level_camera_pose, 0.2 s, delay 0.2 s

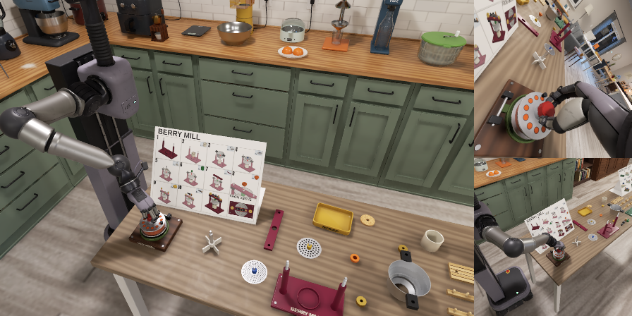R -301 825 690, 0 100 0, 73 0 -68, 23, tips 12 21 104, 20 57 105, 6 57 105, -8 37 47. Base. Camera 921, -1 64 77, 100 1 0
R425706423500600500573500432023t500500500i500500500m500500500r500500500 B500500500

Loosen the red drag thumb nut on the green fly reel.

R425706423500600500567500425028t500497500i500503500m500503500
